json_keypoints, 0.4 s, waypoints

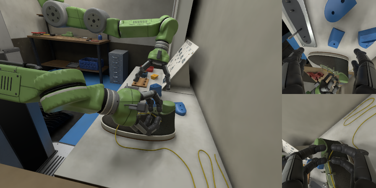R 638 -72 110, 70 55 -47, 0 -65 -76, 10, tips 18 -13 130, 18 13 131, -18 13 131, -18 -13 130. L 596 146 116, -11 -43 -90, 99 -3 -11, 126, tips 18 74 147, 18 -74 147, -18 -74 147, -18 74 147. Base. Camera 639 -397 349, -14 87 -47, 98 20 7
{"right": {"points": [554.5, -137.9, 165.9, 638.1, -62.8, 121.2, 638.1, -82.1, 98.6], "thumb": [18.2, -13.1, 130.4], "index": [18.4, 12.6, 130.7], "middle": [-18.4, 12.7, 130.6], "ring": [-18.4, -12.9, 130.4]}, "left": {"points": [609.0, 196.8, 223.7, 668.4, 143.7, 108.0, 523.2, 147.5, 124.0], "thumb": [18.4, 74.0, 146.6], "index": [18.4, -74.1, 146.5], "middle": [-18.4, -74.1, 146.5], "ring": [-18.4, 74.1, 146.5]}, "base": [0.0, 0.0, 0.000]}

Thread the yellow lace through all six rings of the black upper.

{"right": {"points": [573.2, -158.4, 152.0, 650.3, -71.5, 118.5, 650.2, -86.5, 92.7], "thumb": [18.1, -12.5, 130.2], "index": [18.4, 12.7, 130.6], "middle": [-18.4, 12.7, 130.5], "ring": [-18.4, -12.5, 130.3]}, "left": {"points": [609.7, 196.5, 223.3, 668.9, 143.4, 107.5, 523.8, 147.2, 123.8]}}
